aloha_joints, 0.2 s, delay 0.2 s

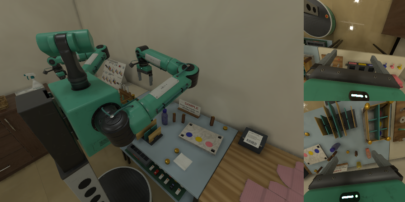R joints 102 6 -83 93 -78 98 -91, 492 97 330, 0 0 -100, 0 100 0, 110. L joints 107 32 78 117 76 86 30, 80 685 267, 0 0 -100, 0 100 0, 110. Torso joints 660. Base. Camera -74 -617 772, 54 63 -56, 73 -68 -6
[1.866, 0.553, 1.365, 2.041, 1.328, 1.501, 0.530, 1.00, 1.781, 0.106, -1.442, 1.629, -1.353, 1.707, -1.590, 1.00, 0.660, 0.000, 0.000, 0.000]

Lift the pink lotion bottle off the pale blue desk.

[1.866, 0.548, 1.362, 2.048, 1.327, 1.501, 0.527, 1.00, 1.780, 0.113, -1.441, 1.634, -1.353, 1.706, -1.591, 1.00, 0.660, 0.008, 0.051, 0.057]
